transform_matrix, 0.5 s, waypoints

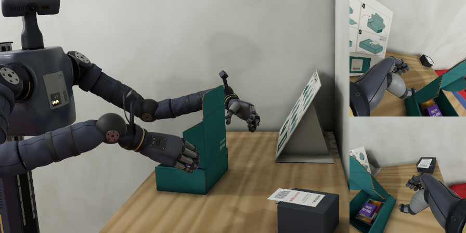R 604 -236 153, 8 77 -63, 100 -10 0, 57, tips 15 12 124, 21 83 125, 4 84 125, -13 84 122, -27 86 109. L 695 168 150, -10 -92 -38, -99 11 0, 56, tips 15 -11 124, 21 -82 125, 4 -82 125, -13 -83 121, -28 -85 109. Base. Camera 943 -1357 510, -29 93 -21, 96 28 -6
right matrix: 0.064 0.995 0.075 0.604 0.628 -0.099 0.772 -0.236 0.775 -0.002 -0.631 0.153; gripper: 0.057; thumb: 0.015 0.012 0.124; index: 0.021 0.083 0.125; middle: 0.004 0.084 0.125; ring: -0.013 0.084 0.122; little: -0.027 0.086 0.109
left matrix: -0.037 -0.994 -0.100 0.695 -0.374 0.107 -0.921 0.168 0.927 0.003 -0.376 0.150; gripper: 0.056; thumb: 0.015 -0.011 0.124; index: 0.021 -0.082 0.125; middle: 0.004 -0.082 0.125; ring: -0.013 -0.083 0.121; little: -0.028 -0.085 0.109
base: 0.000 0.000 0.000

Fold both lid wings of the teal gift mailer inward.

right matrix: 0.038 0.995 0.095 0.658 0.372 -0.103 0.922 -0.185 0.927 0.000 -0.374 0.151; gripper: 0.056; thumb: 0.015 0.011 0.124; index: 0.021 0.082 0.125; middle: 0.004 0.082 0.125; ring: -0.013 0.083 0.122; little: -0.027 0.085 0.109
left matrix: -0.037 -0.994 -0.101 0.695 -0.373 0.107 -0.921 0.169 0.927 0.003 -0.375 0.150; thumb: 0.015 -0.012 0.124; little: -0.028 -0.085 0.110
